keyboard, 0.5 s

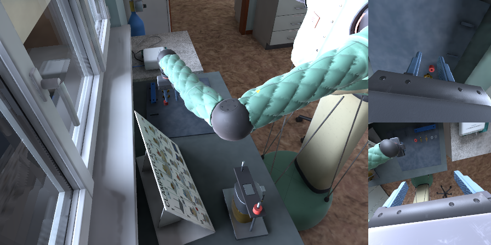R -36 273 1176, 0 100 0, -16 0 99, 110. L -92 761 961, 1 100 0, -99 1 -12, 38. Camera 882, -3 69 72, 100 4 0

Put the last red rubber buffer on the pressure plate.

L> a39 f42 w82
